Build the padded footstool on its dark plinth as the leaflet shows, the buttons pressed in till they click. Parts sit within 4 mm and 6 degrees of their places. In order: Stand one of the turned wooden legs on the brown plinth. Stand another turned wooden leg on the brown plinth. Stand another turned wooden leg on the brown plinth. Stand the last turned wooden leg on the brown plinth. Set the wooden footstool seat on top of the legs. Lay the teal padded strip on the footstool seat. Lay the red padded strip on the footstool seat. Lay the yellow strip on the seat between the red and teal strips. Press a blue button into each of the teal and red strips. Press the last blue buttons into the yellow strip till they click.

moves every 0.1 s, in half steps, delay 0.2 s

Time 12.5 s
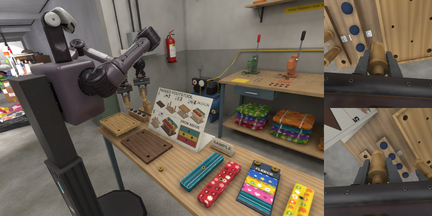C524 R456592522500600500402500482030e482501455 L421606532500600500409500458031e354502540

L499498497
R497498497
L500498496
hold
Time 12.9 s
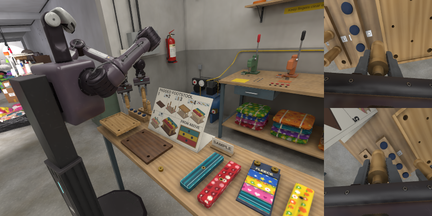C524 R456593522500600500402500482030e482501455 L421606532500600500409500458031e354502540

L499498497
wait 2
B498499497
R497498497 B491498486
B482495472
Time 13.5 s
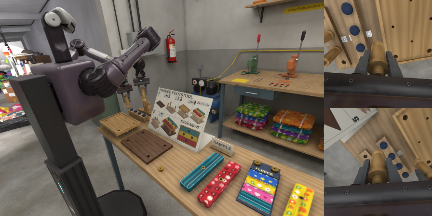C524 R456593522500600500402500482030e482501455 L421606532500600500409500458031e355502540

B473493457
B465492446
B459491437
B456490432
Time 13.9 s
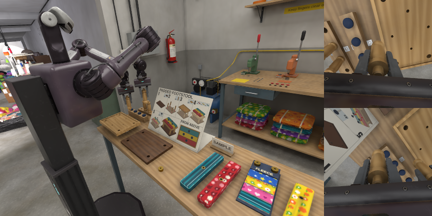C524 R460593510500600499400500490030e482500439 L427607522500600500406500465031e361502534

B455490430
B456491431
B459492435
B463492442
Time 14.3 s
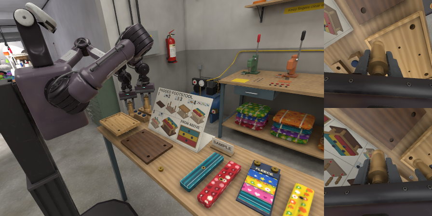C524 R467592471500600500401500511030e474501400 L437606490500600500401500485031e375502517

B470493452
B478495465
L500500504 B487497479
hold
